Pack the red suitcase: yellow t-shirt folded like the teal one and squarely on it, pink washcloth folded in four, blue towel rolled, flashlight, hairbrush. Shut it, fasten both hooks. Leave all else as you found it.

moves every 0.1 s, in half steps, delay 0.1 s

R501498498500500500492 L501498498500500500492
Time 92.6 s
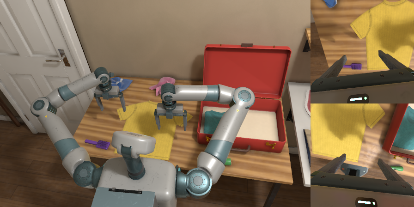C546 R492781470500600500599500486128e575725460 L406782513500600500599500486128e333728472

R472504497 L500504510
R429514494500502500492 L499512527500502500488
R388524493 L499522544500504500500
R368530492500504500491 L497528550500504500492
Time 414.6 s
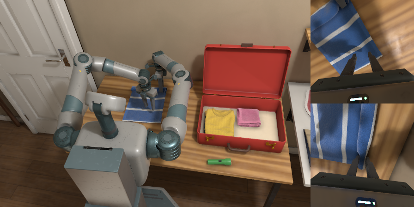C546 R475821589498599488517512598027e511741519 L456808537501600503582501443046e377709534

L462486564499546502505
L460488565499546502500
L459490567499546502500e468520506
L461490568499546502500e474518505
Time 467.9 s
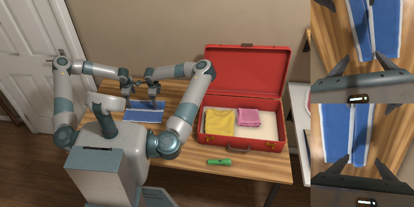C546 R468811554504598520517480597104e539717506 L426811560503598520483520404104e347710532

R501546506 L501546506
R502528514 L503530512
R503510522 L503510522
R504490528 L503490530
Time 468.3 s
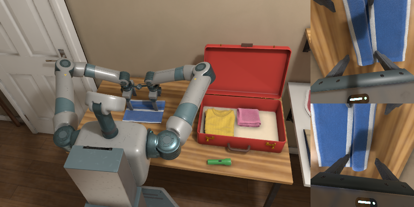C546 R468818556504598520517479596104e538722508 L427818561503598520483520404104e348715534

R504478531 L504478531
R503470532e489488504 L505472534e508490499
R503468535e488484503 L506470535
R504472538 L505472539
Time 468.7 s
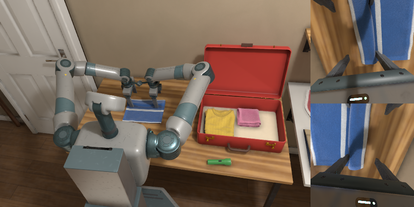C546 R469815561504598520517479596104e537722508 L427815567503598520483520404104e349715534

R507478540 L505476539
R506480542 L506478542
R507480540 L506478542
R504484528 L505482529
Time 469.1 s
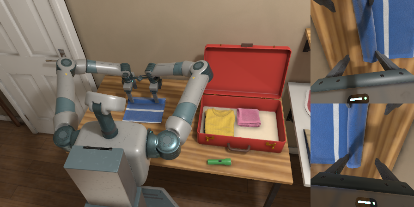C546 R470811568504598520517479596104e535720509 L428811574503598520483520404104e351714534

hold
R500494503
L498498499
hold
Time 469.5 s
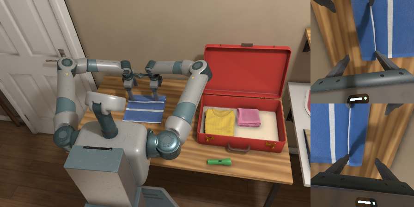C546 R470810571504598520517479596104e534720509 L429810577503598520483520404104e352714534

hold
hold
R500500497488500503482 L500500497488500503482
R500500497475500503464 L500500497476500505464
R500502497466500505500 L500502497468500506500
